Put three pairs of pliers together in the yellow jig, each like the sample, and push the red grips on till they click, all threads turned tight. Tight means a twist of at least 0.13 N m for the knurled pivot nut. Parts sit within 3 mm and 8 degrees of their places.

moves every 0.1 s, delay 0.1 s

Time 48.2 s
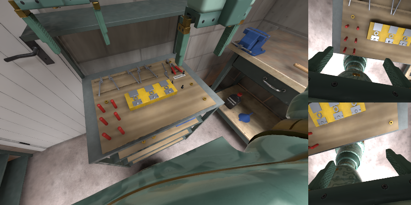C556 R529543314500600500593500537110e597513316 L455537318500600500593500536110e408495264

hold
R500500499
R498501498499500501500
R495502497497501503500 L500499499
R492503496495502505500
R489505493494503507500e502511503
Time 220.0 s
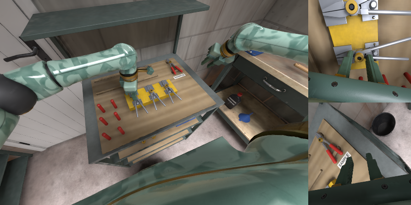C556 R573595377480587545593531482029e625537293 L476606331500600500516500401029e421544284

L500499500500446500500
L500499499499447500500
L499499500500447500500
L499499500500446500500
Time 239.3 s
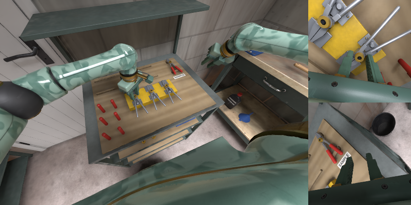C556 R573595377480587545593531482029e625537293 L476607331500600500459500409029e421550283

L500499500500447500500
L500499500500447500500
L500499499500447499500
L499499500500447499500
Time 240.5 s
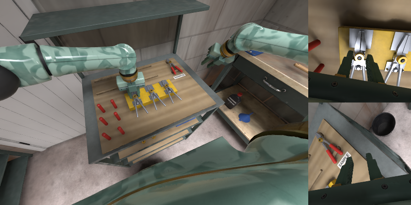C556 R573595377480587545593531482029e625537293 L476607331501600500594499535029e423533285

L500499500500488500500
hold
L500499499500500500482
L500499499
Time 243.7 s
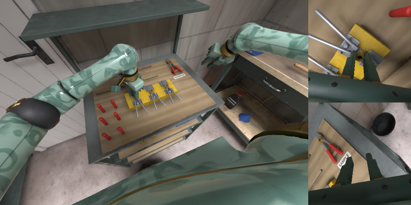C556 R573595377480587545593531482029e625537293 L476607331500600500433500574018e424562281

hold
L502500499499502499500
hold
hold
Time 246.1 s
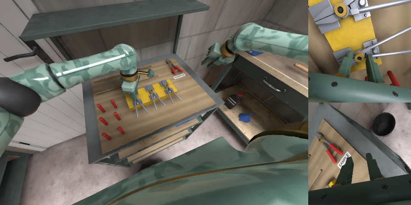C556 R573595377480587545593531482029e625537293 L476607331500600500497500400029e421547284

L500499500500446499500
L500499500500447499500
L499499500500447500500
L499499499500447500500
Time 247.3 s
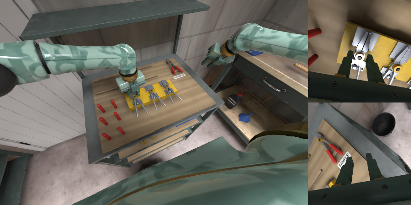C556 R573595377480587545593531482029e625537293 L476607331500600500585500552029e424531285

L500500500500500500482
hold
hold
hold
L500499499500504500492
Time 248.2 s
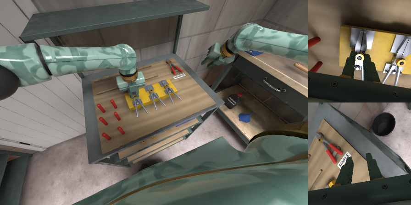C556 R573595377480587545593531482029e625537293 L476607331500600500597499525018e423533285

L500500499500553500500
L500500499500553500500
L500500499499553501500
L500500499500553501500
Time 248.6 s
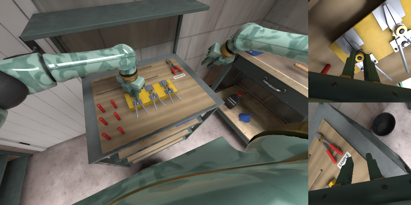C556 R573595377480587545593531482029e625537293 L476607331501600500586499449018e421540284

L500500499500553500500
L500500499500552500500
L500500499500552500500
L500500499500553500500
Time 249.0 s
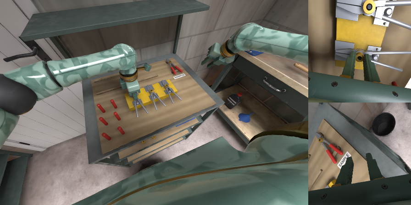C556 R573595377480587545593531482029e625537293 L476607331501600500526500404018e421546284

L500500499500553500500
L500500499500553500500
L501500499500553500500
L501500499500553500500
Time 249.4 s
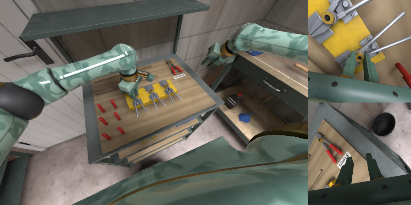C556 R573595377480587545593531482029e625537293 L476607331501600500451500413018e421551283

L501500499500553500500
L501500499500549500500
L501500499500532500500
hold
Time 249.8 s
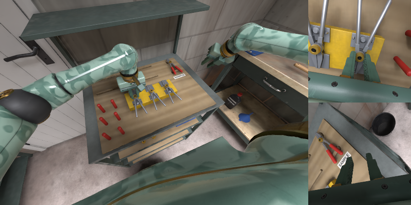C556 R573595377480587545593531482029e625537293 L476607331500600499405500469019e422556283

hold
hold
L501500500500521500500
L501500500500538499500
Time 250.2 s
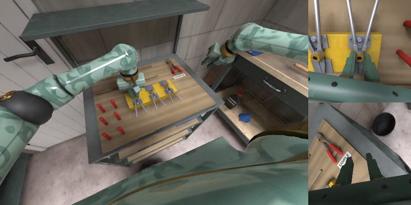C556 R573595377480587545593531482029e625537293 L476607331500600500402500480019e423556283

L501500500500529499500
L501500500501511499500
hold
L501500499500500500500
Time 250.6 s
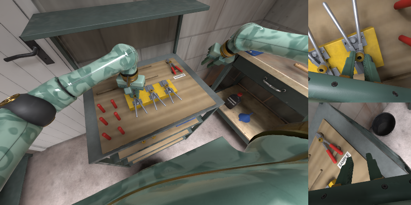C556 R573595377480587545593531482029e625537293 L476607331500600500401500516019e423559282

hold
hold
L501500499500510500500
L502500499500519500500
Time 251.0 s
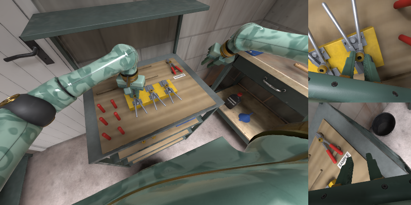C556 R573595377480587545593531482029e625537293 L476607331500600500401500517019e423559282

L502500499500515499500
hold
hold
hold
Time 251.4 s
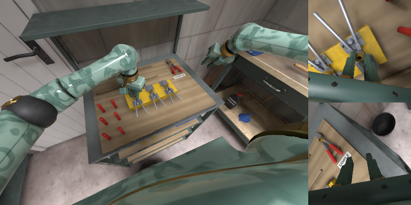C556 R573595377480587545593531482029e625537293 L476607331500600500406500535018e423560282

L502500499500500500511
hold
hold
L499499500
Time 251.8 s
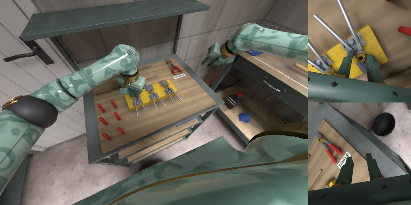C556 R573595377480587545593531482029e625537293 L476607331500600500407500535029e423560282

L499493499
L499482498
L494479490496498500505
L486485475491495501500
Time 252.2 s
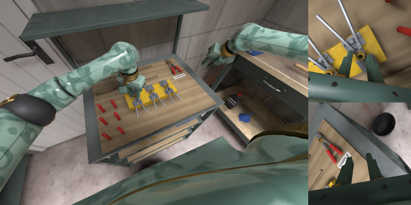C556 R573595377480587545593531482029e625537293 L476604330500600500406500535029e423558282

L481494466489494502500
L481498465489494502500
L485500471490495501500
L489501478492497501500
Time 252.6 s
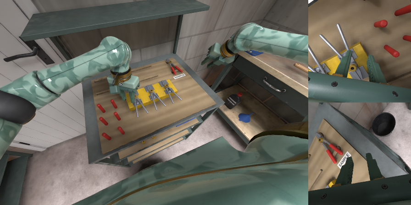C556 R573595377480587545593531482029e625537293 L469600319498599488404502528034e414552281

L493501486494498501500
hold
hold
hold
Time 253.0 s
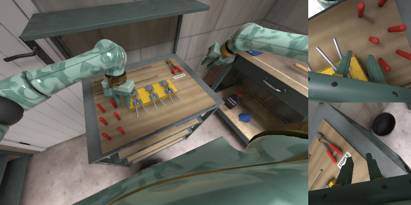C556 R573595377480587545593531482029e625537293 L466600313498598480403503525034e411550279

R499499500 L499500499
L498500499 B500499500
R498499500 L497500500 B499498500
R497500500 L497499500 B498497500
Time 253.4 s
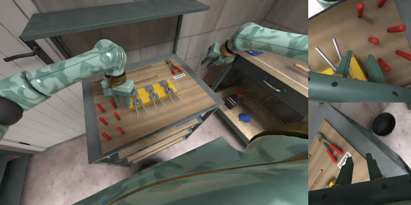C556 R573594377480587545593531482029e625537293 L466600313498598479403503525034e411550279

R496500499 L497499500 B498497500
R495499499 L495499500 B498496500
R493499500 L493500501 B497494500
R493500501 L493500500 B496493500
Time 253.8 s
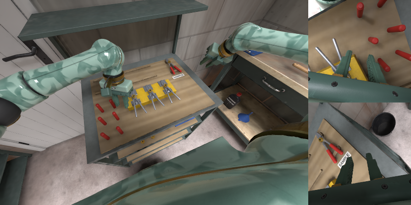C556 R571594377480587545593531482029e624537294 L464600313498598479403503525034e409550279

R493500501 L493499500 B496493500
R491499500 L491499500 B496492500
R489499500e497495506 L489500501 B496491500
R489500501 L489500501 B495490500
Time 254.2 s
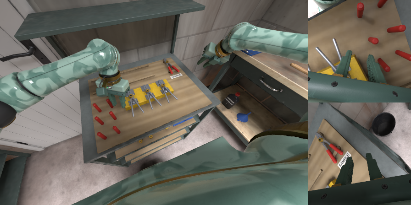C556 R567595378480587545593531482029e623537296 L460600313498598479403503525034e407550277

R488499501 L488499501 B494490500
R488499500 L487499500 B494489500
R486499500 L487499501 B494488500
R486500501 L486500502 B493488500
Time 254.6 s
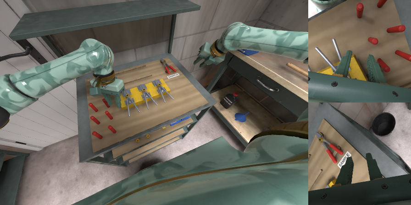C556 R562595379480587545593531482029e620535300 L455600314498598479403503525034e404551276

R485500501 L486500501 B493487500
R484498501 L484499500 B493486500
R484499502 L484500501 B493486500
R484499502 L484500502 B492486500
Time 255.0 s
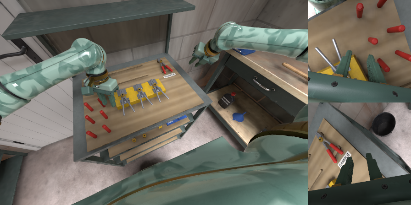C556 R555595379480587545593531482029e617534303 L449600314498598479403503525034e400551274

R483499501 L483500501 B492486500
R483499500 L483499501 B492485500
R483500501 L482499501 B492485500
R483500502 L483500502 B492484500
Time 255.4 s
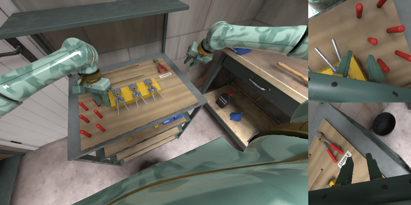C556 R548595380480587545593531482029e613533308 L441600315498598479403503525034e397551271

R483499501 L482500501 B492484499
R483499501 L482500501 B492484500
R483499501e488495510 L482499501 B491485500
R482499501e486494511 L482499502 B491485500
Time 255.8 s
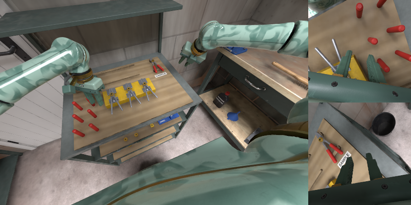C556 R540595381479587545593532482029e608532312 L434600316498598479403503525034e393551268

R482498501 L483499501 B492484500
R483500502 L483500501 B492484500
R483500502 L483500502 B492485500
R483499501 L483499501 B492485500
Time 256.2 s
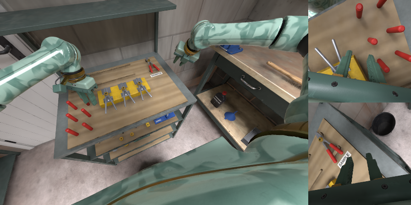C556 R533595381479587545593532482029e603531316 L426600317498598479403503525034e391551266

R483498501 L483499501 B492486500
R484499501 L484500501 B493486500
R484499501 L484500501 B493486500
R485500501 L485499502 B493486500
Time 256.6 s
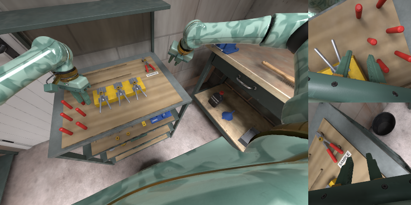C556 R526595382479587545593532482029e598530320 L419600317498598479403503525034e389551264

R487499501 L486499501 B493487500
R487499501 L486499501 B493488500
R487500501 L487500501 B494489500
R487499500 L488500501 B494489500
